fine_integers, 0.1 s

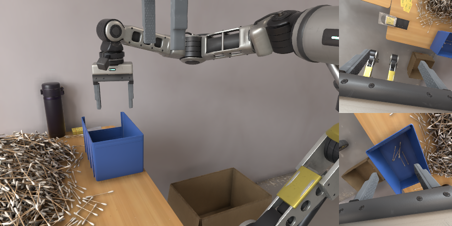R 471 -431 207, 0 0 -100, 97 -26 0, 81. L 466 -65 419, 0 0 -100, 0 -100 0, 110. Camera 644 377 453, -37 -87 -32, -92 40 0
47053,-43104,20721,24932,19069,-9,8079,46607,-6510,41852,-31412,10,1,11000

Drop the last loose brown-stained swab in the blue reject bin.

44890,-42062,23721,24945,19067,-27,10979,46600,-6510,41858,-31415,11,-2,11000
